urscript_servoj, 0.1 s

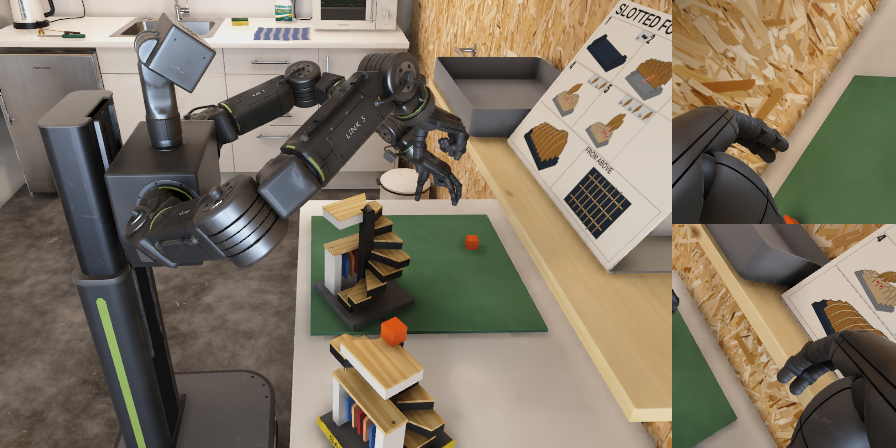R joints 132 49 -97 87 104 -72 17, 550 -201 1180, 13 6 -99, 90 42 14, 60, tips 12 3 104, 19 76 105, 5 75 105, -8 33 55, -18 33 50. L joints 110 32 -111 87 82 -43 38, 640 78 946, 11 -6 -99, -90 43 -12, 78, tips 13 6 105, 20 -84 105, 5 -85 105, -8 -34 55, -18 -33 50. Torso joints 597. Base. Camera 318 -1010 1561, 6 85 -53, 100 -7 1
servoj([2.3070, 0.8502, -1.6902, 1.5268, 1.8205, -1.2618, 0.3041]) # right
rq_move(66) # right
set_thumb([0.012, 0.003, 0.104]) # right
set_index([0.019, 0.076, 0.105]) # right
set_middle([0.005, 0.075, 0.105]) # right
set_ring([-0.008, 0.033, 0.055]) # right
set_little([-0.018, 0.033, 0.050]) # right
servoj([1.9257, 0.5534, -1.9286, 1.5172, 1.4361, -0.7578, 0.6645]) # left
rq_move(10) # left
set_thumb([0.013, 0.006, 0.105]) # left
set_index([0.020, -0.084, 0.105]) # left
set_middle([0.005, -0.085, 0.105]) # left
set_ring([-0.008, -0.034, 0.055]) # left
set_little([-0.018, -0.033, 0.050]) # left
set_torso([0.597])
set_base([0.000, 0.000, 0.0000])

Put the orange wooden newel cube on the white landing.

servoj([2.3076, 0.8490, -1.6896, 1.5243, 1.8217, -1.2634, 0.3029]) # right
rq_move(64) # right
set_thumb([0.013, 0.002, 0.104]) # right
set_ring([-0.008, 0.034, 0.055]) # right
servoj([1.8321, 0.4739, -1.9631, 1.2843, 1.3725, -0.6884, 0.7116]) # left
rq_move(9) # left
set_thumb([0.013, 0.006, 0.104]) # left
set_index([0.020, -0.085, 0.105]) # left
set_little([-0.018, -0.033, 0.049]) # left
